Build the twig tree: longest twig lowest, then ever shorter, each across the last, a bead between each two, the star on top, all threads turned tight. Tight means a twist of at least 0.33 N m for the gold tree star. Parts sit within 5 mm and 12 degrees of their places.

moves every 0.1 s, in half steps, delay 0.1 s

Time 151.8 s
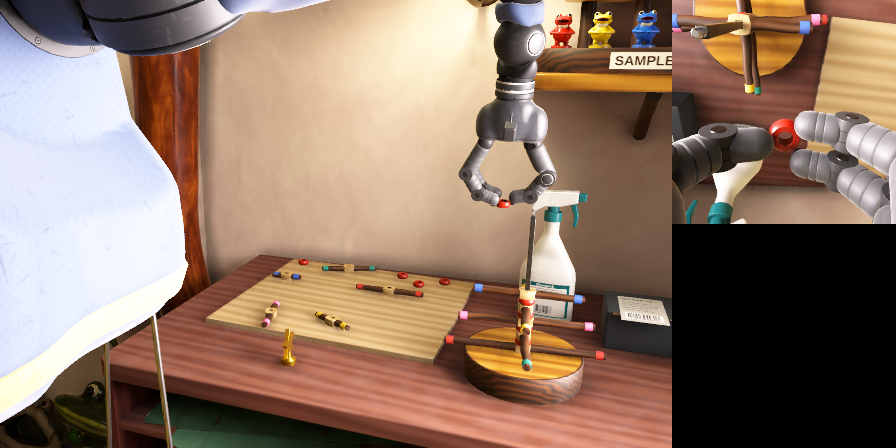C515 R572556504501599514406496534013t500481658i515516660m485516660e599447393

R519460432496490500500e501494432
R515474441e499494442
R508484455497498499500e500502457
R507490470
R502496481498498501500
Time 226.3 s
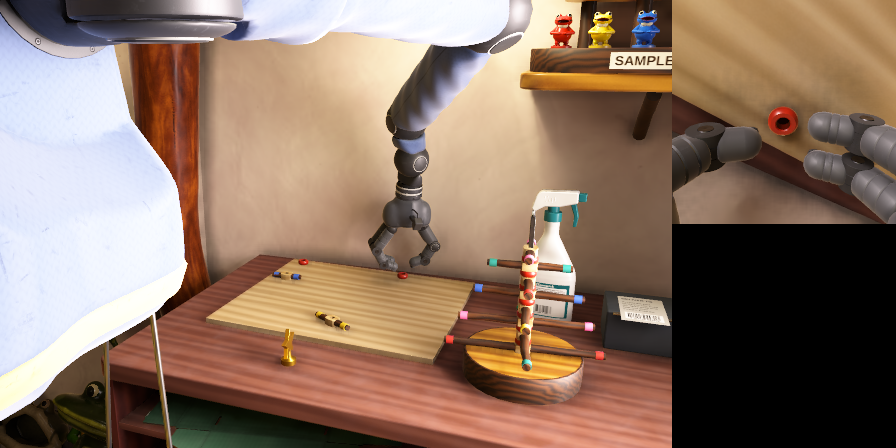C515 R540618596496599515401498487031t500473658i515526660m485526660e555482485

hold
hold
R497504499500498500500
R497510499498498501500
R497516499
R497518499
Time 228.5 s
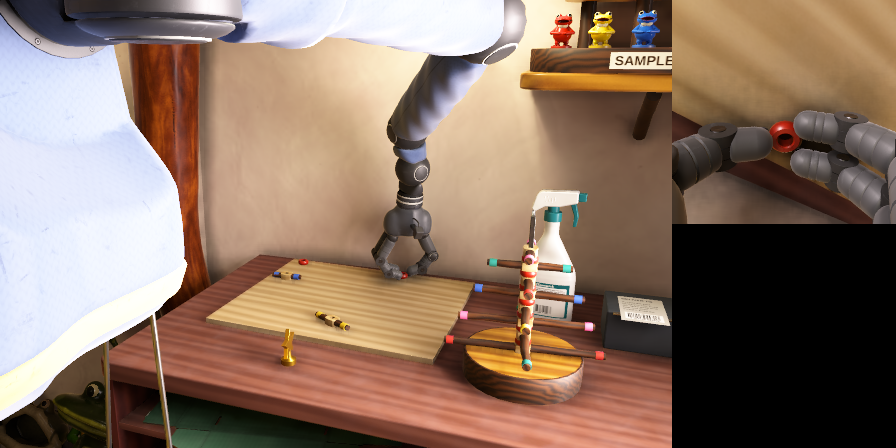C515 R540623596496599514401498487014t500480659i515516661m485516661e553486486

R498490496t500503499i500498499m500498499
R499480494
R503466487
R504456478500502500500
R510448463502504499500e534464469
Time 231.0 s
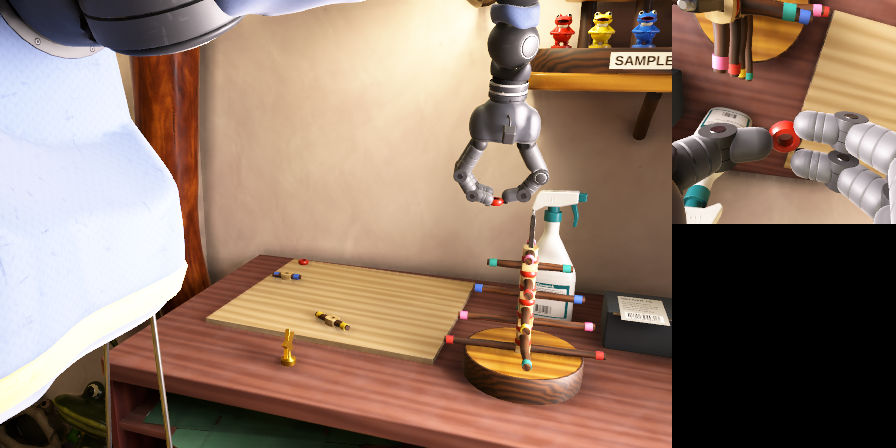C515 R570556506501598519403497524013t500481659i515516661m485516661e600449392

R527458425493506499500e502498434
R522472434494504501500
R517482446496502500500
R512492462
R506496477
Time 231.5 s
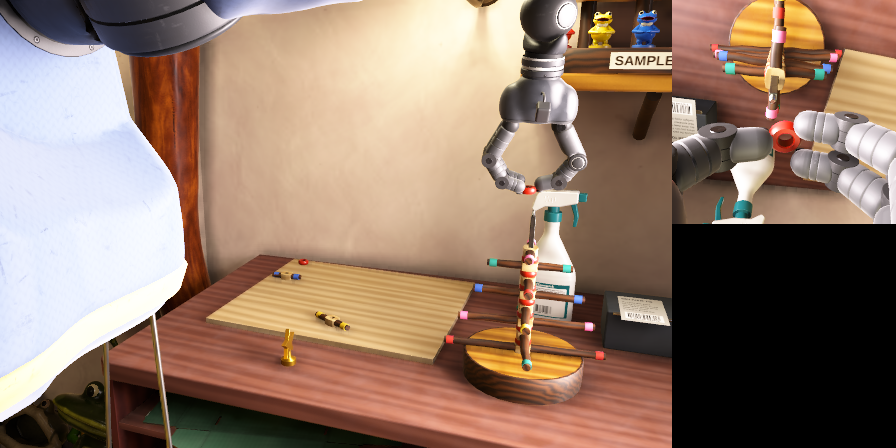C515 R577549488502599516404497528013t500481659i515516661m485516661e600450372

R501496488
hold
hold
hold
hold
hold
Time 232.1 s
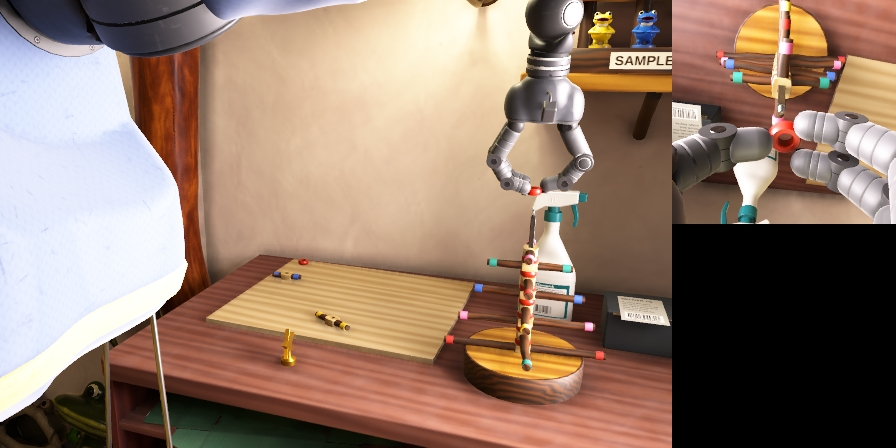C515 R578549486502599515404498528013t500481659i515516661m485516661e600451370

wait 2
R497502495499500503500e500514491
R497508490498500505500e501520488
R499516489
R499522494499500503500
R498524496
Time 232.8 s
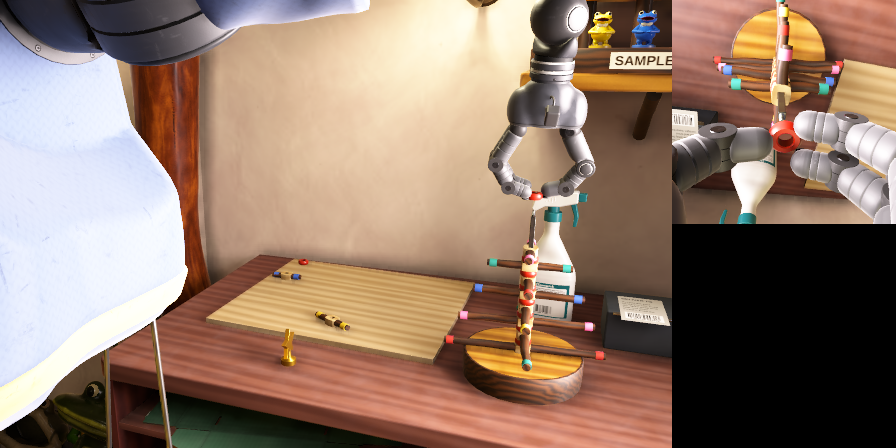C515 R578551485499599514404495528013t500481659i515516661m485516661e601454368

R497520499
R497518499
R497514499
R497508499
hold
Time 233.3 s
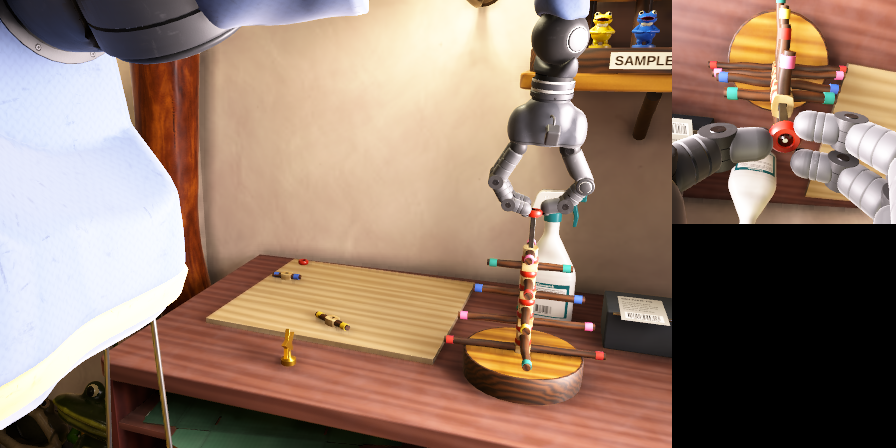C515 R578557484499599514404495528013t500481659i515516661m485516661e601456369

hold
hold
R496502500
R496512500
R497524499t500501500m500497498
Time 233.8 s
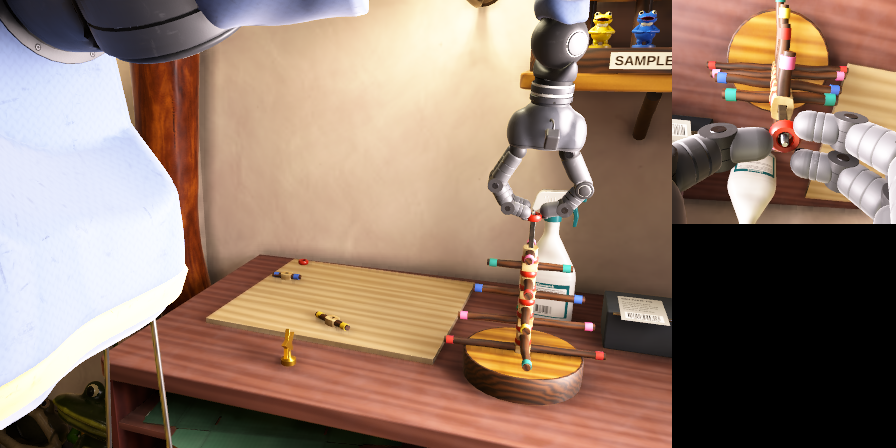C515 R578559485499599514404495528013t500481659i515516660m485516660e601457369

R496532497
R496532497
R496530497e501508502
R497522499
R497512499
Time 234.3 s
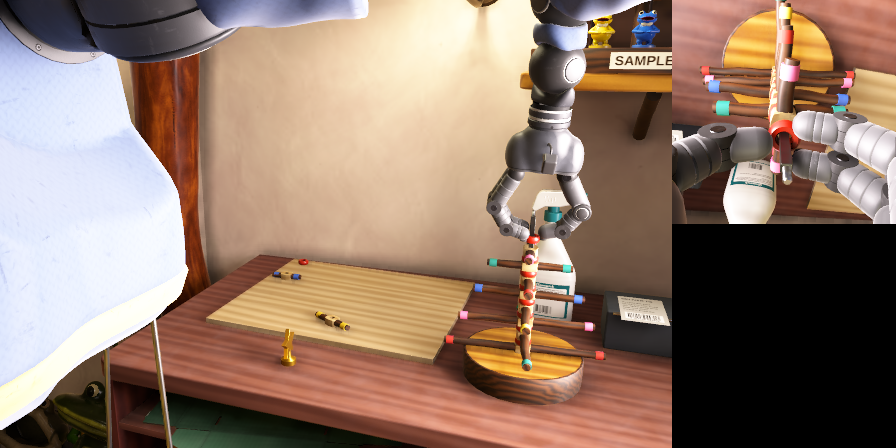C515 R578568485499599514404495528013t500480659i515515660m485516660e602459370

hold
R496498497
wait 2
Rm500499500
Rt500500501i500499500m500499500
Rt500498500i500502500m500502500
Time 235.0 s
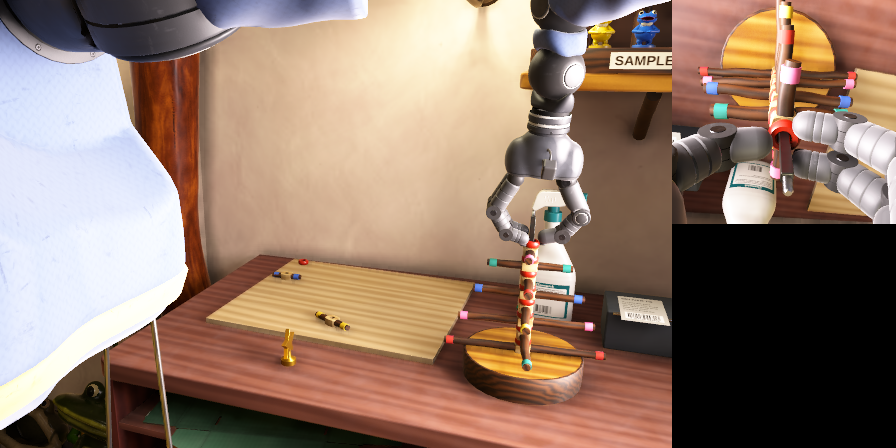C515 R578569485499599514404495528013t500480659i515515660m485515660e602459370

R497496499t500497500i500503500m500503500
Rt500495500i500505500m500505500
R496496497t500492500i500510500m500509500
R494494492t500495499
R487492484i500506500
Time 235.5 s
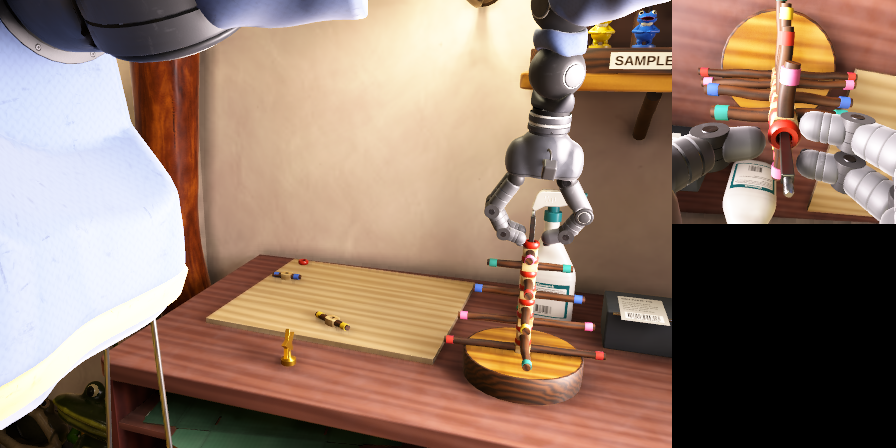C515 R578569484499599514404495528026t500474660i515522660m485522660e602460370

R480486474499500498500
R471480465498500496500
R457478459495498496500
R443480460494494496500e497490495
R423490481491484496500
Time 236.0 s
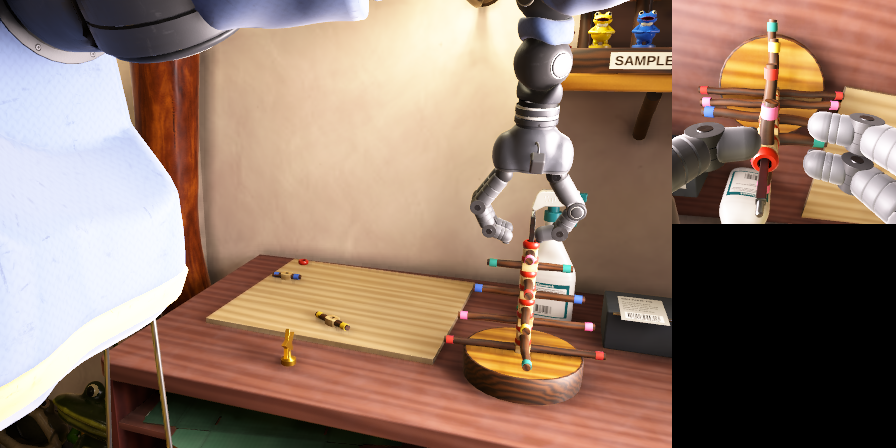C515 R570565475501599512404498527031t500472658i515526660m485525660e601460365

R408504509489476497500
R406520532492474497500
R412528547496472500500e498484600
R417534554499472503500e494492598
R418536556502472504500e490500595
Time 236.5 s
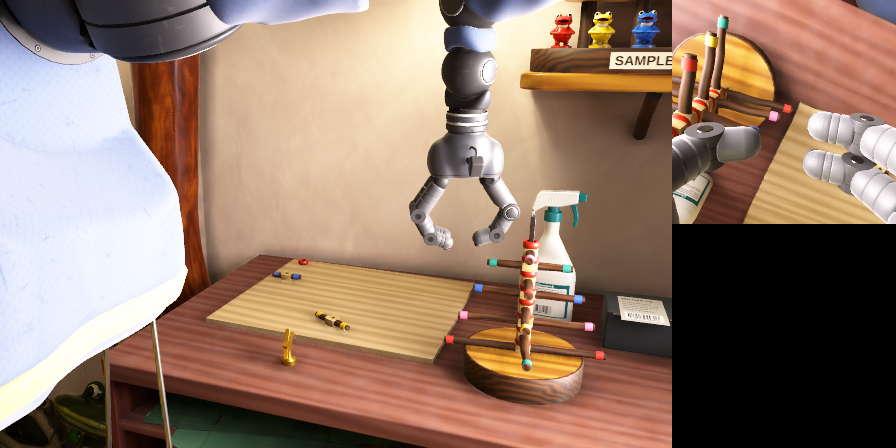C515 R547570482502600506400502505031t500472658i515526660m485526660e601453387

R422538558504472503500e489508591
R425538559505472504500e486514586
R426540561505472504500e483516585
R429544563505472504500
R432546564506470504500
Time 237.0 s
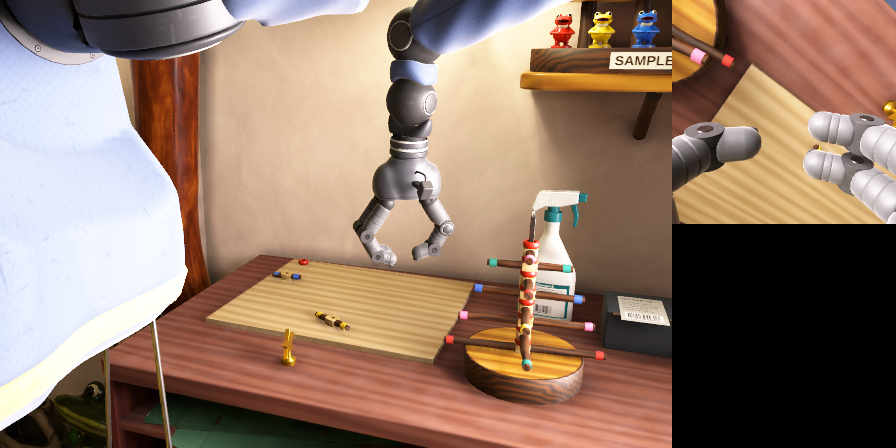C515 R526582498498600508403499478031t500472658i515526660m485526660e596454416

R434548563506470504500
R437552562506470504500e474534576
R440554562506470504500e472532573
R443556563506470504500
R446560561508470503500
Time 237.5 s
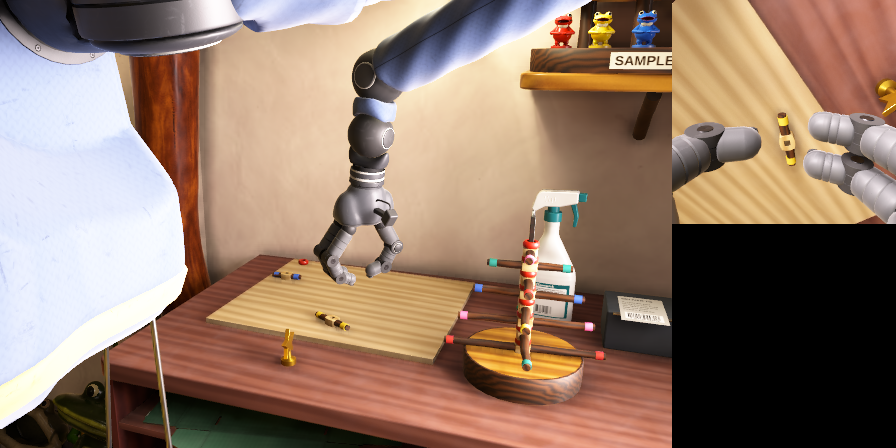C515 R509597516492599510413498451031t500472658i515526660m485526660e588462441

R455564557508474503500
R465562550507478501500
R476554537505482502500e480536535
R486546525505488502500
R494534514
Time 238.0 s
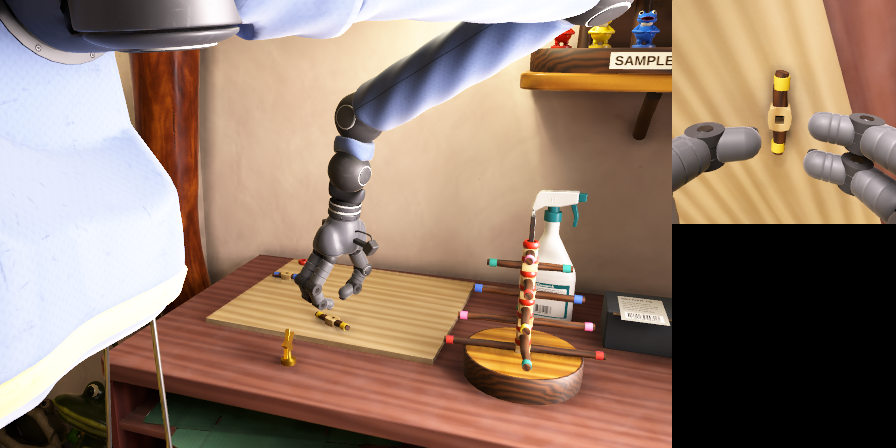C515 R499614529488599512426499433031t500472658i515526660m485526660e579473457

R496520506503498501500
R499508503
hold
hold
hold
R497502499499502498500
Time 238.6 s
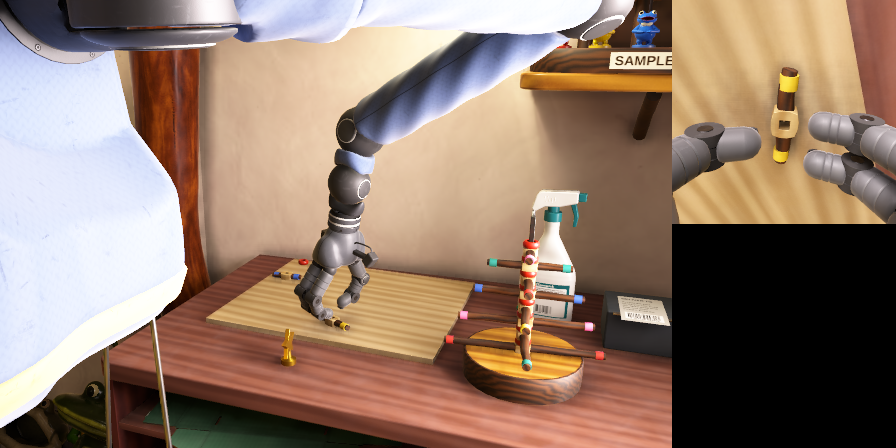C515 R498618531488598513427500432031t500472658i515526660m485526660e578478459

R499508498499504498500
R499516498
R497520499502502499500
R497518499
R497512499
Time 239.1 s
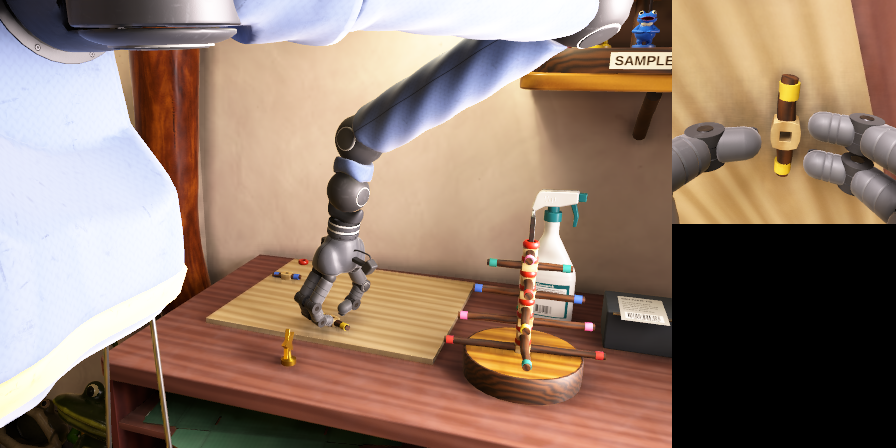C515 R498622531489598513425500434031t500472658i515526660m485526660e578480459

hold
hold
hold
Rt500506500i500495500m500495500
hold
Ri500495500m500495500
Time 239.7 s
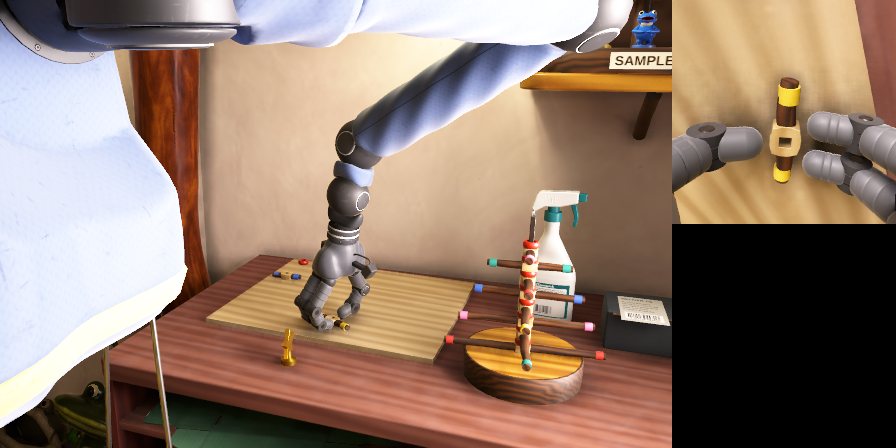C515 R498624531489598514425501434027t500475659i515524660m485524660e578482459

Rt500503500i500495500m500495500
Rt500502500i500495500m500495500
Rt500502500i500495500m500495500
Rt500498500i500499500m500499500
R497498499t500500499i500499499m500499499
Rt500502498i500498498
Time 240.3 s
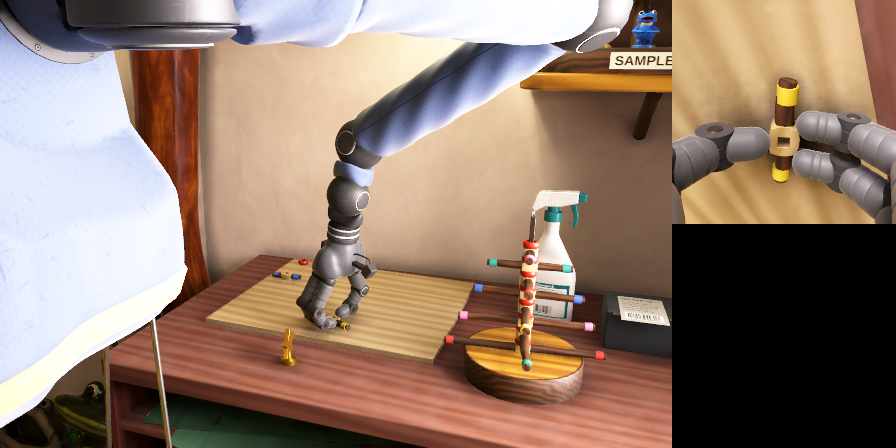C515 R498623531489598514425501434018t500478659i515518661m485517660e578481459

Rm500499499
R499492498t500504499i500498499m500498499
R499484498
R502474495
R507464492i500497499
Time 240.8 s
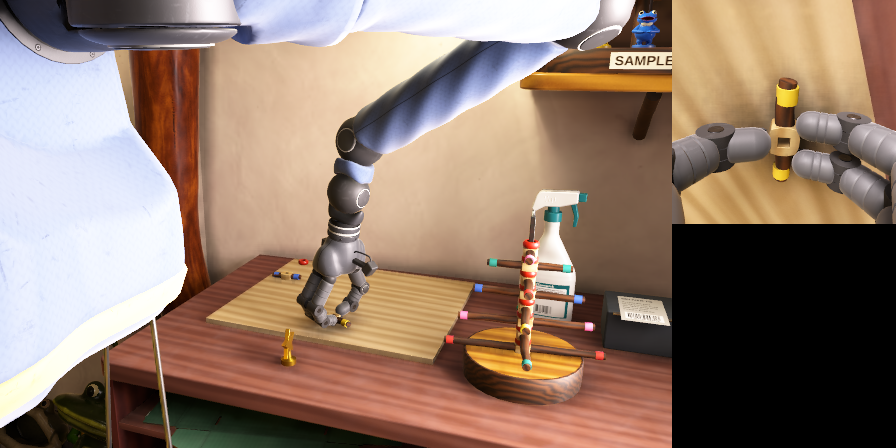C515 R499622531489598514425501434016t500479658i515518660m485517660e578481459

R516450487500498500500e515466477
R525440483500494500500e522458464
R534432474500492500500e530452449
R546426467500490500500
R551422465500488500500
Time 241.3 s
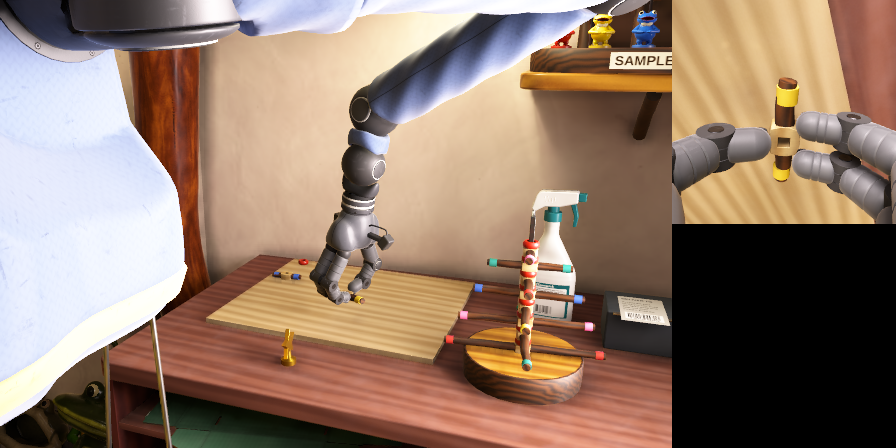C515 R506606526488598514428501430016t500479658i515518660m485517660e583470450

R557424462498488501500
R559426461498488501500e533456416
R559428458500486500500e527458417
R561428457499484498500e527462412
R560430455497484499500e523466414
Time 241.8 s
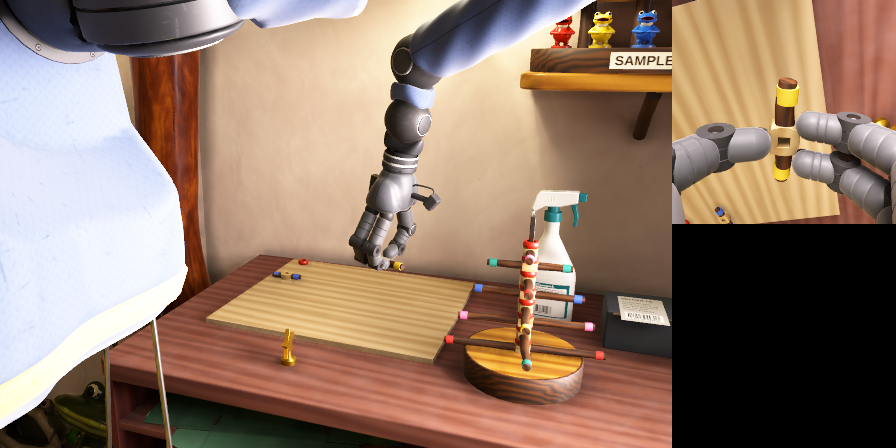C515 R523586515486598513438501422016t500479658i515518660m485517660e593457427

R562432455497484499500e518468417
R564432454497484499500
R563432452497484499500
R561432453497484499500
R561432453496482497500e508482424
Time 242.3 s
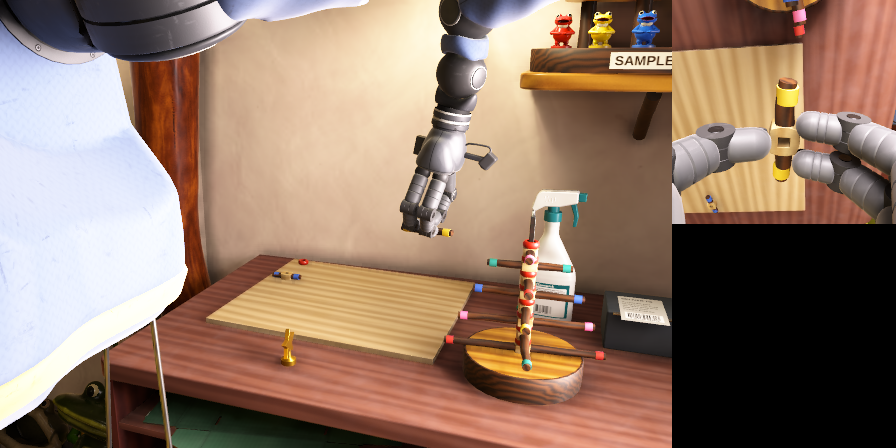C515 R541568502484598510451501413016t500479658i515518660m485517660e598449403

R564432454496482497500e504480428
R565434455497482499500e501484432
R567438456499482498500
R572452456499484498500
R573468458497488499500
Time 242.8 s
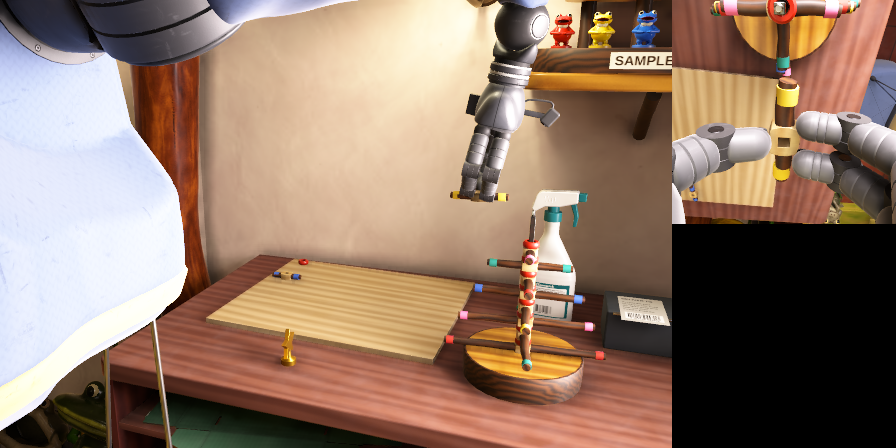C515 R559550489483598507466501406016t500479658i515518660m485517660e599445381

R567486463497492499500e501510459
R555498472e501508470
R539504480499498498500
R525506487499498498500
R514502493
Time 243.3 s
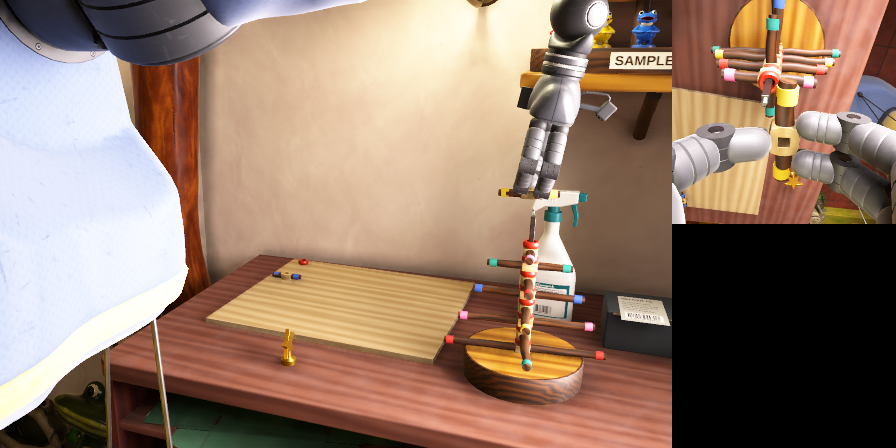C515 R575549481483598506471501404016t500479658i515518660m485517660e600448369

R504498495
hold
hold
hold
R501500511498500501500
R506504520497500504500
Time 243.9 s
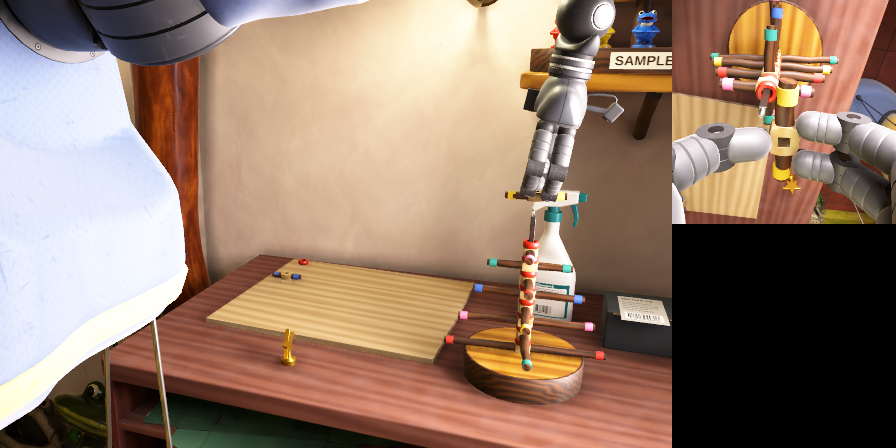C515 R576549480483598505472500404016t500479658i515518660m485517660e600449368

R505512522497500504500
R505518518497500504500
R501518511
R498518501
R496514497
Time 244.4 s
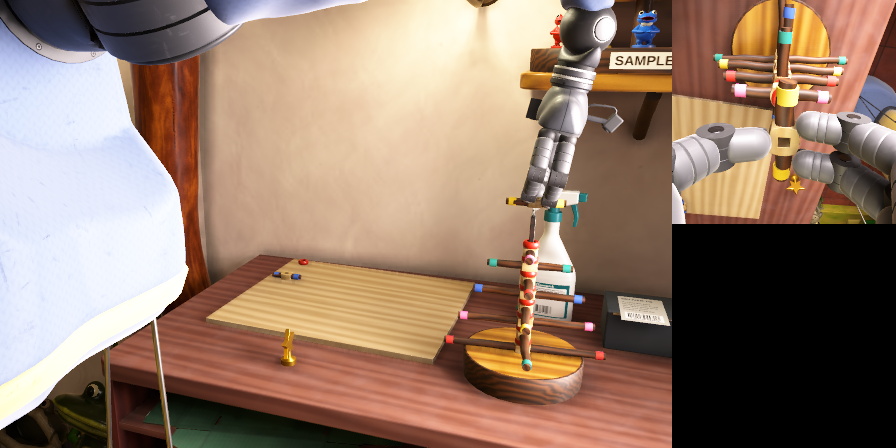C515 R578554485480598503472497404016t500479658i515518660m485517660e600448376

R496510497
R497508499
R497508499
hold
hold
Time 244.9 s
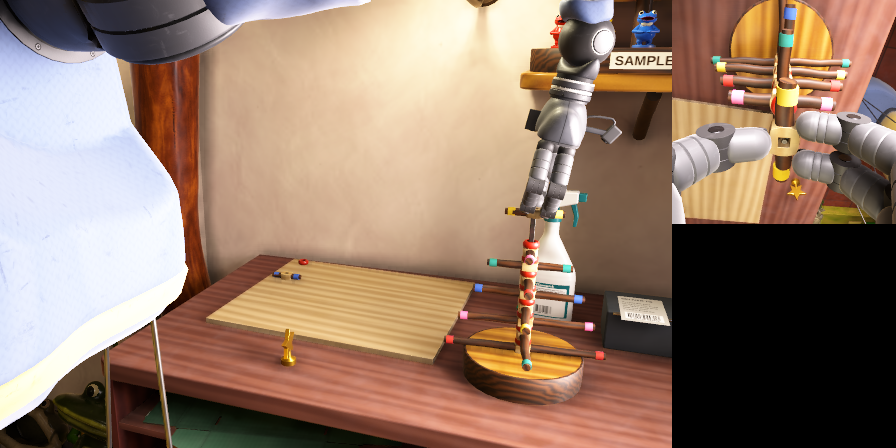C515 R578558485480598503472497404016t500479658i515517660m485517660e600450376

hold
R497506499
R497516499e501504502
R497526499e502506504
R497530499e503512505
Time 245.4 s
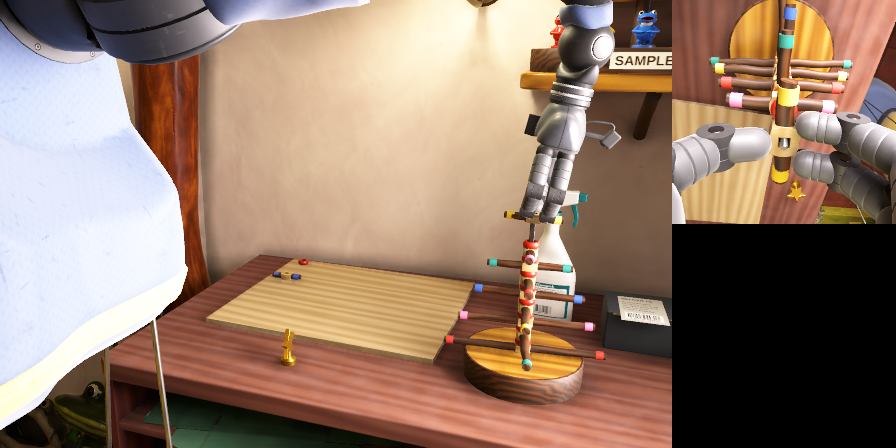C515 R578560485480598503472497404016t500479658i515517660m485517660e600451376

R499526498e503510501
R497516499
R497506499
hold
hold
